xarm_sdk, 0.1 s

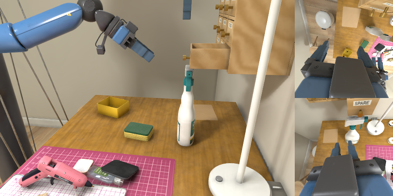R 569 -25 294, 74 16 -65, 22 -98 0, 28. L 682 216 402, 0 0 -100, 0 -100 0, 94. Camera 691 -689 442, -18 90 -40, 98 18 -2
right.set_servo_cartesian([569.2, -24.7, 294.3, 179.8, -49.7, 12.6])
right.set_gripper_position(251)
left.set_servo_cartesian([682.5, 215.9, 402.5, 180.0, 0.0, 0.0])
left.set_gripper_position(850)

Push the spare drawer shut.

right.set_servo_cartesian([614.7, -51.3, 300.8, 179.7, -50.2, 5.2])
left.set_servo_cartesian([682.8, 215.7, 402.3, 180.0, 0.0, 0.0])
